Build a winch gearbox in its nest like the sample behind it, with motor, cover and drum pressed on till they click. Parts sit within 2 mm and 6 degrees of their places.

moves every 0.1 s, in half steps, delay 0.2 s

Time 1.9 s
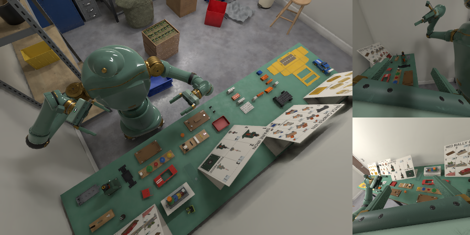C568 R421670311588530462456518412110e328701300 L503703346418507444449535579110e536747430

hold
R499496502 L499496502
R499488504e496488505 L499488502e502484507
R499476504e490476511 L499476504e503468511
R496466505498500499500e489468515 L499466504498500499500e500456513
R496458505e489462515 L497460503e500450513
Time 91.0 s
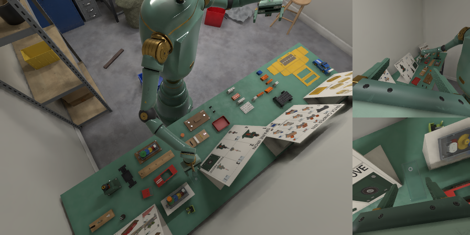C568 R532758264522590463414500450073e468692332 L625644448466507406413535534110e597677541

R499504502500500500497
hold
hold
hold
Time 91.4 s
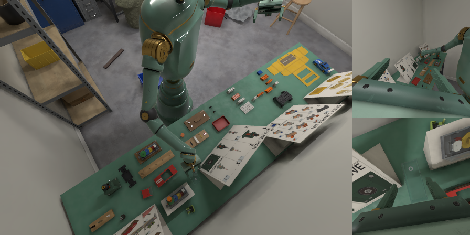C568 R532759264522590463414500450075e469692332 L625644448466507406413535534110e597677541

hold
hold
hold
R499498502
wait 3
R495522496498496499489
R490542491498492499485
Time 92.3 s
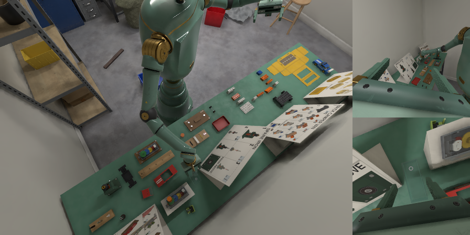C568 R532759264522590463414500450075e469692332 L625644448466507406413535534110e597677541

R494550494500492500500
R497544497
R498530499
R498510499
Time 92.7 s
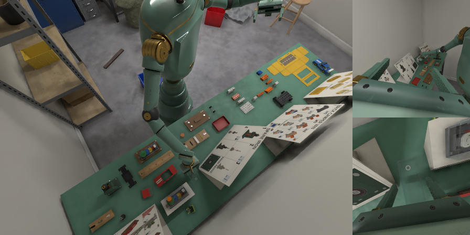C568 R531769263523590464416500446069e473694334 L625644448466507406413535534110e597677541

hold
hold
hold
R500500500500500500480
hold
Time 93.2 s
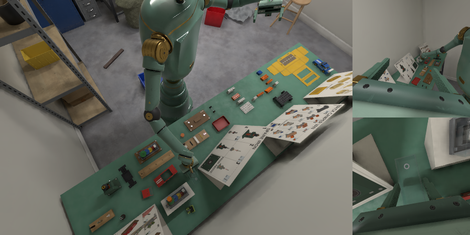C568 R530770263523590464416500446060e473695334 L625644448466507406413535534110e597677541

hold
hold
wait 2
R500486500
R500474500e485498499
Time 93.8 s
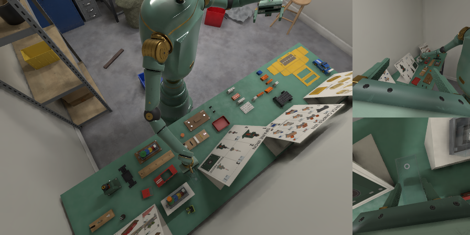C568 R530770263523590464416500446053e473695334 L625644448466507406413535534110e597677541

R499466502e484496499
R499462502
R498442499
R496422501
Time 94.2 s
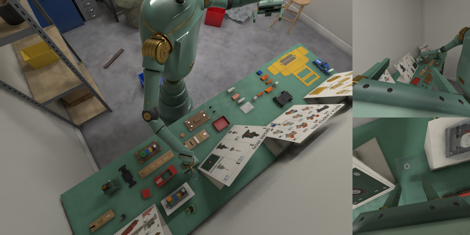C568 R531764263523590464416500446053e470694333 L625644448466507406413535534110e597677541

R485406506500508500500
R472404514500516500500
R455424521502526501500
R441452527503536499500e439462499
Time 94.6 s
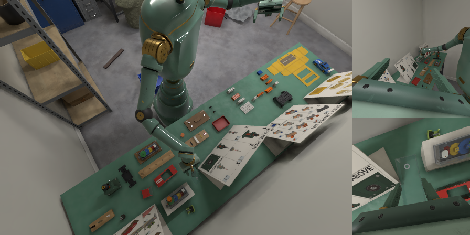C568 R528746264521590461413500451053e460686330 L625644448466507406413535534110e597677541

R436478529503540499500e446472505
R435492531502540501500e451474507
R435498531501540503500e457476509
R435500531502540501500e460480512
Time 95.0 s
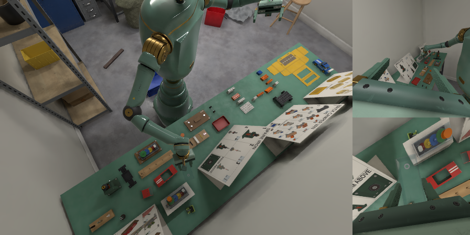C568 R515739270511590458403501476053e448679331 L625644448466507406413535534110e597678541

R433502531502540501500e463486515
R433502531502540501500
R433502531502540501500
R433502531499540502500
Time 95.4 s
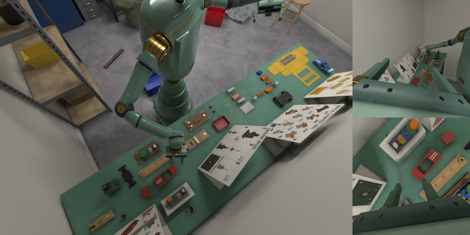C568 R502739277499590457400501504053e440675334 L625644448466507406413535534110e597677541

R433500531499542502500
R432500532502542501500
R434502533502540501500e473514531
R434502533501540503500e474516534
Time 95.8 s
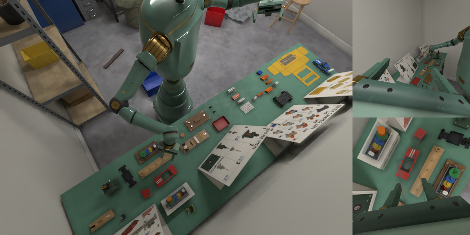C568 R488739284487590459406501533053e433676340 L625644448466507406413535534110e597677541

R434502533499542502500
R434502533500542500500
R434504533502540501500
R434510533502540501500
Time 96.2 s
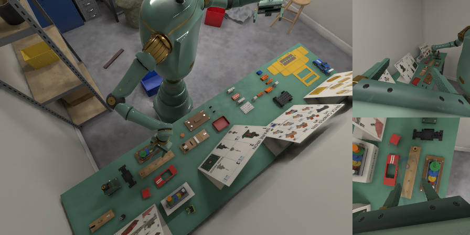C568 R477739290477590463417501556053e428678345 L625644448466507406413535534110e597677541

R436532534502540501500
R441552531502536501500
R461560521499524502500
R482556509499512502500
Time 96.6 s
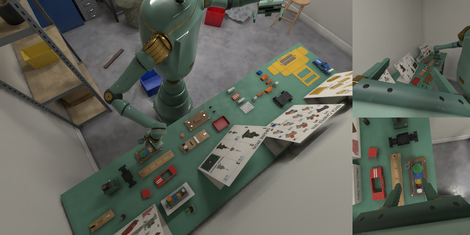C568 R463743297468591473436500577053e424680353 L625644448466507406413535534110e597677541

R497536503
R499516502
R499504502
hold
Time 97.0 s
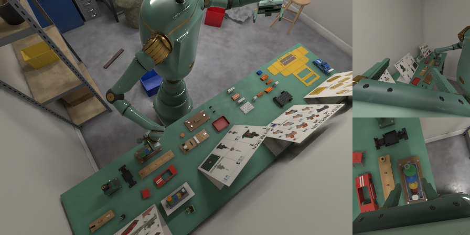C568 R460753299464590475442500582053e424684355 L625644448466507406413535534110e597677541

R500500500
hold
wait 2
R500514500
R501528498
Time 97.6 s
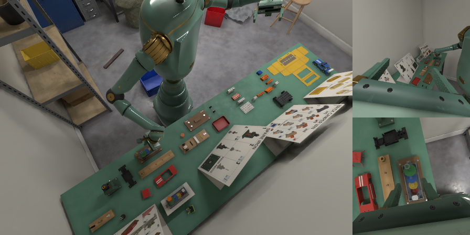C568 R460754299465590475442500582053e424684356 L625644448466507406413535534110e597677541

R501534498
R500532500499500497500
R500522500
R499514502
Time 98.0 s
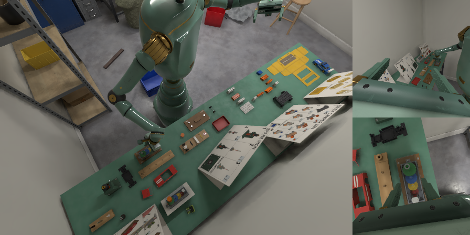C568 R460759299464590475442500582053e426686355 L625644448466507406413535534110e597677541

R502512501
R500514500e507514504
R500514500
R500512500
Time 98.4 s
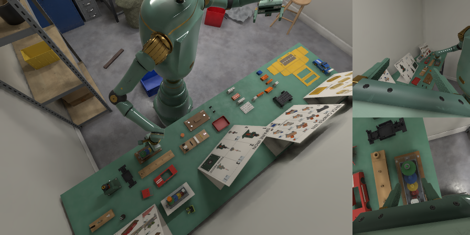C568 R460764299465590475442501582053e427689356 L625644448466507406413535534110e597677541

R499514502
R500518500
hold
hold
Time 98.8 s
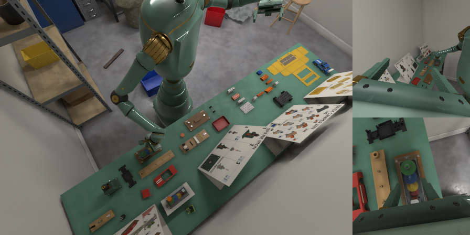C568 R460764299464589474442500582053e428690356 L625644449466507406413535534110e597677541

hold
R499506502
R499498502
R499494502
R500494500
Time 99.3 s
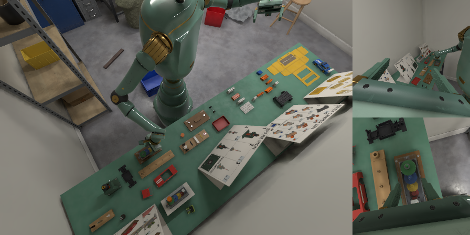C568 R460764299464590474442500582053e427689356 L625644448466507406413535534110e597677541

hold
R500496500
hold
hold
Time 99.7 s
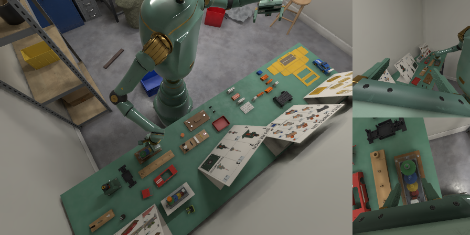C568 R460763299465590475442501582053e427689356 L625644448466507406413535534110e597677541

hold
R500504500
R500508500
hold
R499504502503500499515
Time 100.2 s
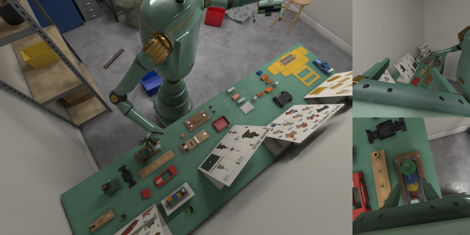C568 R460764299465590475442501582053e427689356 L625644448466507406413535534110e597677541

R499502502503500499513
hold
hold
hold
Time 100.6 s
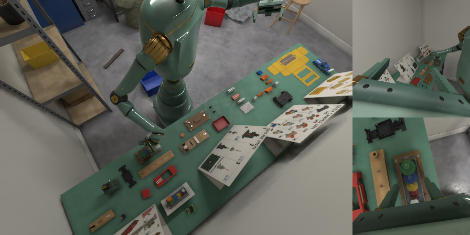C568 R460764299464590475442500582066e427689356 L625644448466507406413535534110e597677541

hold
R500488500
R500476500
R500468500
R505466504500500500497
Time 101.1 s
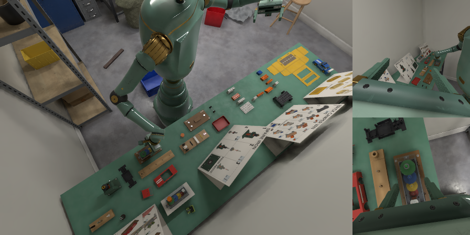C568 R460763299465590475442500582066e427688356 L625644448466507406413535534110e597677541

R525460513500494500507
R549460525501486498496
R573474535503480499500
R589492544503476499493e528516480
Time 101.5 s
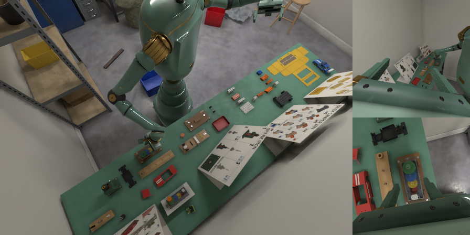C568 R462756300466590474441500581063e425686356 L625644448466507406413535534110e597677541

R596498547503474499500e536524480
R596500547503474499496e542528480
R594500546503476499500e548532482
R596500547503476499496e554540488
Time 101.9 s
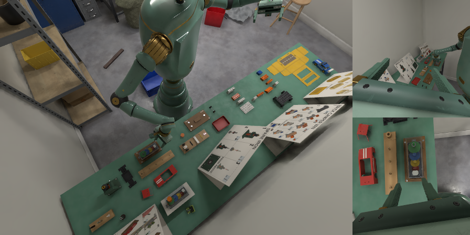C568 R482753310472591470427500568050e433690351 L625644448466507406413535534110e597677541

R598500547501474496500e559542494
R594504546501474496497e561544501
R585524543503478497500
R572544537503482497500
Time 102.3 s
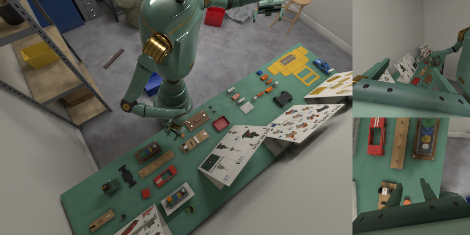C568 R503753319479592466415500553043e445699349 L625644448466507406413535534110e597677541

R546554521501488498500
R520550511501494498500
R503534503
R497518501501500498503
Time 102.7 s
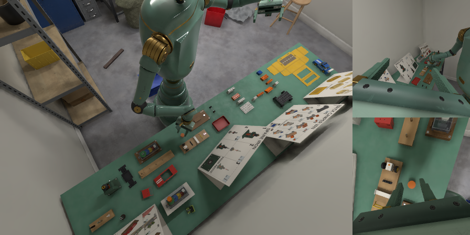C568 R516762326483592465410500543043e454705351 L625644448466507406413535534110e597677541

R498508499
hold
R500500500500500500496
hold
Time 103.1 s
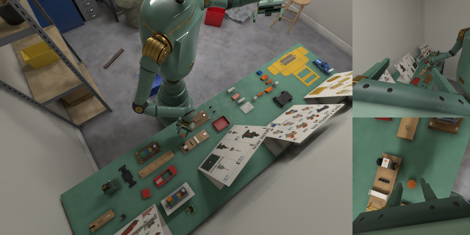C568 R516766326484592465410501543046e454705352 L625644448466507406413535534110e597677541

hold
hold
hold
R497514495
R498526493500500500493
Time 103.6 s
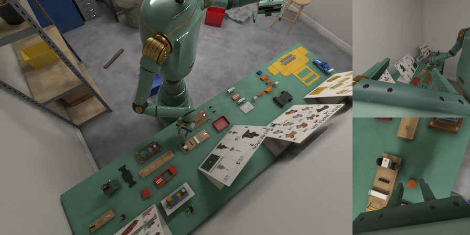C568 R516766326484592465410501543042e454705352 L625644448466507406413535534110e597677541

R500530494
R501528498
R500518500
R499508502
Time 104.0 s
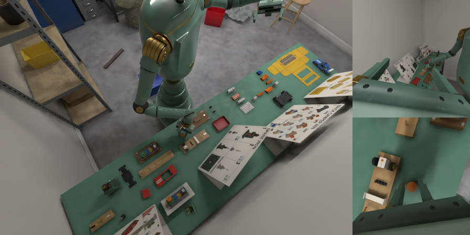C568 R516772325484592465410500543035e455706352 L625644448466507406413535534110e597677541

hold
hold
R500500500500500500479
hold
hold
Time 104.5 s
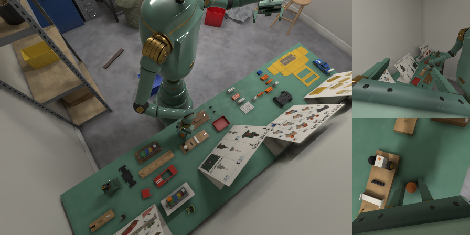C568 R516773325484592465410500543035e455706352 L625644448466507406413535534110e597677541

hold
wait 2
R498488499
R498476499
R500468500
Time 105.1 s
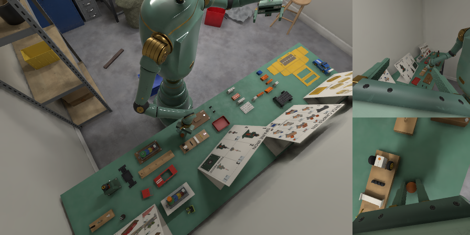C568 R516773325484592465410500543025e455706352 L625644448466507406413535534110e597677541

R498466499
R492450497
R482436492500502500500
R455436477499510502500e464472488
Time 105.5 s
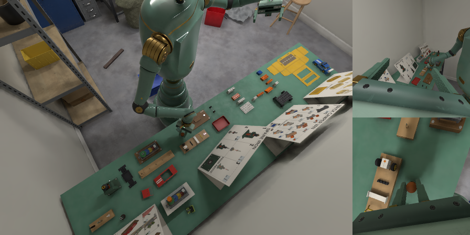C568 R516767325484592465410501543025e454705351 L625644448466507406413535534110e597677541

R430446464501516503500e447458487
R411468456502520501500e435446487
R404486452500522500500e432444494
R401496450499522502500e437450505
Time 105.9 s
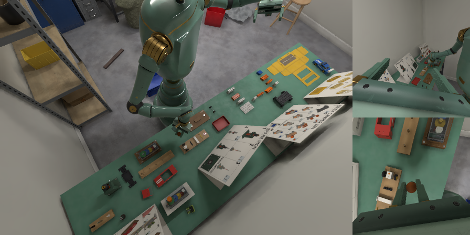C568 R507754320482592466412501548025e446699348 L625644448466507406413535534110e597677541

R401498450499522502500e444456511
R401498448499522502500e450464517
R401498448499522502500e456472523
R401498450500522500500e464480526
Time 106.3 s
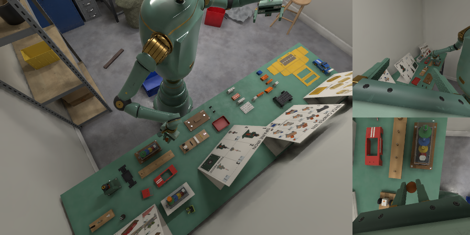C568 R487752310477593470421500561025e432688349 L625644448466507406413535534110e597677541

R401498450500522500500
R402498451499522502500
R408500455499522502500
R427506465497516501500
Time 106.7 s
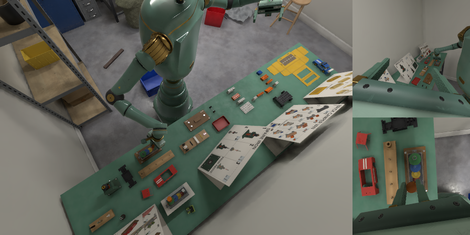C568 R463752298472593475434500575025e423682355 L625644448466507406413535534110e597677541

R451514475497510501500
R477514488
R492510497500502500500
R500506500
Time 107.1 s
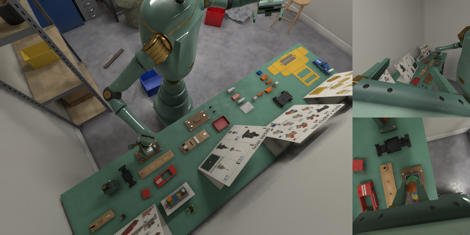C568 R449754291469592478442500581025e422682356 L625644448466507406413535534110e597677541

hold
hold
hold
hold
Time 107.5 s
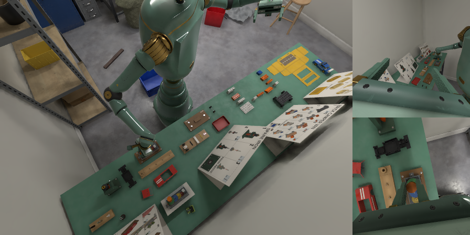C568 R449755291469592478442500582025e422682356 L625644448466507406413535534110e597677541

R499506502
R499510502
R500512500
R500512500
R500510500
R499510502
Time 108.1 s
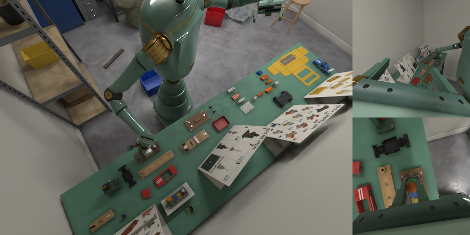C568 R449757291469592478442500582025e422683356 L625644448466507406413535534110e597677541

R500512500
R500512500
R500512500
R499512502
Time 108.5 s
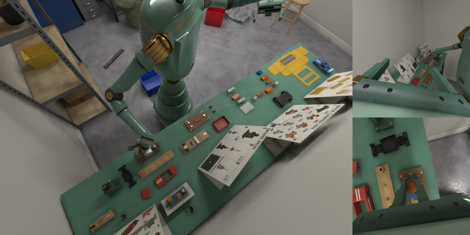C568 R449760291469592478442500582025e423684356 L625644448466507406413535534110e597677541

hold
hold
hold
R500504500
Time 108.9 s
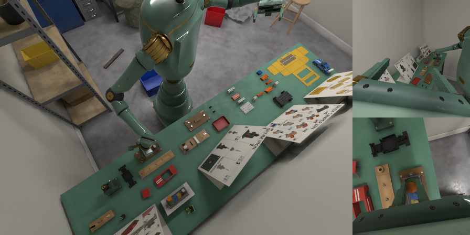C568 R449760291468592477442500582025e424684356 L625644449466507406413535534110e597677541

R500496500
R500494500
R500494500
hold
hold
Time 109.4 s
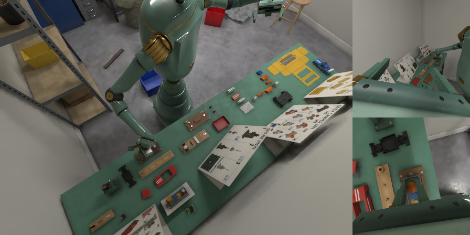C568 R449760291469592478442500582025e423684356 L625644448466507406413535534110e597677541

R500498500
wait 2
R500504500
R500508500
hold
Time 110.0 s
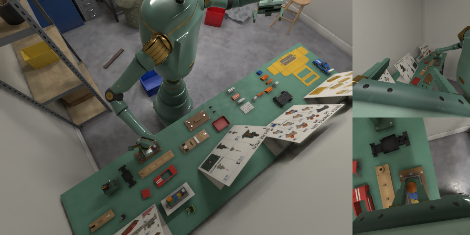C568 R449759291469592478442500582025e423684356 L625644448466507406413535534110e597677541

R499502502500500500514
R499502502500500500513
hold
R500500500
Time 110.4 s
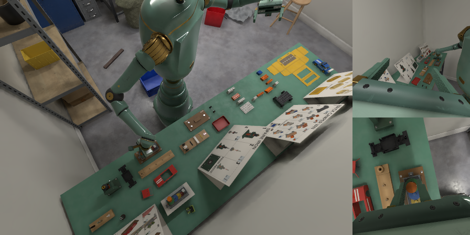C568 R449760292469592478442500582039e423684356 L625644448466507406413535534110e597677541

R500498500
R500486500
R498474499500500500506
R498462499
R501456504500500500521
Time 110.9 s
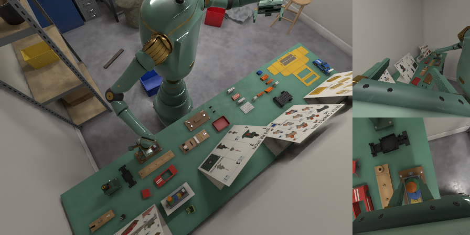C568 R449758292469592478442500582038e423683356 L625644448466507406413535534110e597677541

R504446514e484484510
R504440525500500500520e482486517
R506448527e487498521
R504464525e495512522
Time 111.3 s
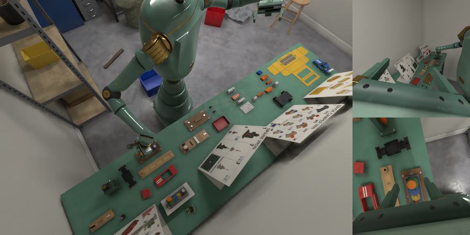C568 R450750293469592477442500582065e420680357 L625644448466507406413535534110e597677541

R503482516e501516515
hold
hold
hold
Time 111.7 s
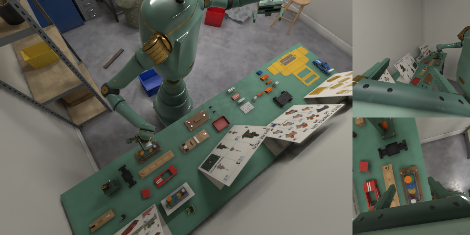C568 R451741298469592477442501582085e418681362 L625644448466507406413535534110e597677541

hold
hold
hold
hold
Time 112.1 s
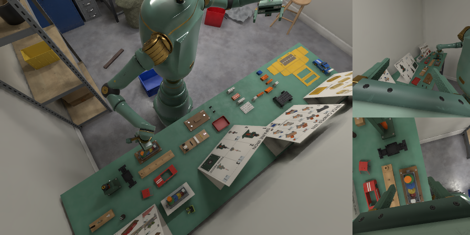C568 R451742298469592478442500582085e418681362 L625644448466507406413535534110e597677541

hold
hold
hold
hold
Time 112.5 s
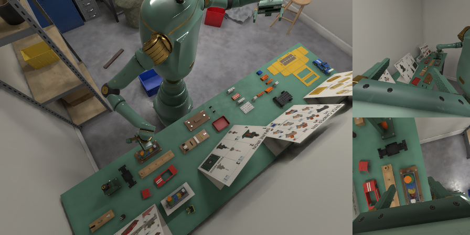C568 R451742298469592478442500582085e418681362 L625644448466507406413535534110e597677541

done
